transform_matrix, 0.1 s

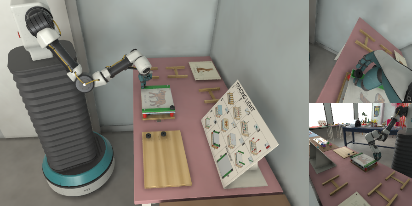R 483 -270 79, 0 0 -100, 46 89 0, 26, tips 15 26 125, 24 68 125, 6 67 125, -10 40 66, -21 39 59. Base. Camera 51 -1410 906, 32 71 -62, 91 -40 1
matrix: -0.889 0.458 0.004 0.483 0.458 0.889 0.002 -0.270 -0.002 0.004 -1.000 0.079; gripper: 0.026; thumb: 0.015 0.026 0.125; index: 0.024 0.068 0.125; middle: 0.006 0.067 0.125; ring: -0.010 0.040 0.066; little: -0.021 0.039 0.059
base: 0.000 0.000 0.000

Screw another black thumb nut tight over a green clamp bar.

matrix: -0.889 0.458 0.003 0.483 0.458 0.889 0.003 -0.271 -0.001 0.004 -1.000 0.079; gripper: 0.016; thumb: 0.015 0.032 0.125; index: 0.024 0.062 0.125; middle: 0.006 0.062 0.125; ring: -0.010 0.041 0.066
